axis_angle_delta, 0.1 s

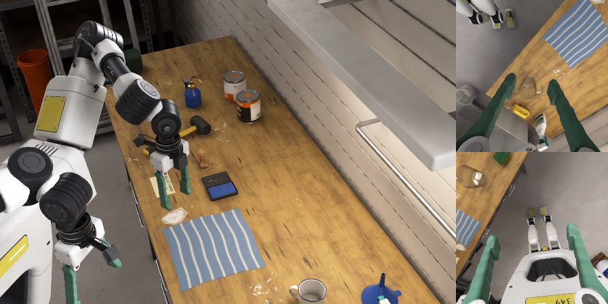R 352 44 1444, 0 0 -100, 0 -100 0, 124. L 312 434 1347, 0 -4 -100, 21 98 -4, 60. Camera 992 -505 2400, -37 69 -62, 90 43 -6

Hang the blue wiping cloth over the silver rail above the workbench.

right position: 0.0 -0.1 0.0
left position: -1.6 2.8 -4.4; rotation: 0.00 0.00 -1.00 5.0
